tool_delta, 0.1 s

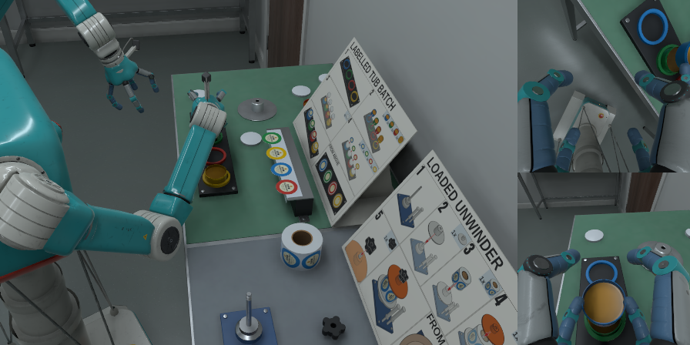R -124 773 1154, -9 43 90, 73 65 -24, 75, tips 0 -44 123, 43 0 123, 0 45 123, -44 0 123. L -314 759 1172, 30 94 14, 90 -33 28, 92, tips 0 53 123, 53 0 123, 0 -53 123, -53 0 123. Base. Camera 883, 1 66 75, 100 -2 0

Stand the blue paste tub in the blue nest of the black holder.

R499495512502499499485t500500500i501500500m500493500r506500500 L500500500500500500501t500500500i500500500m500500500r500500500
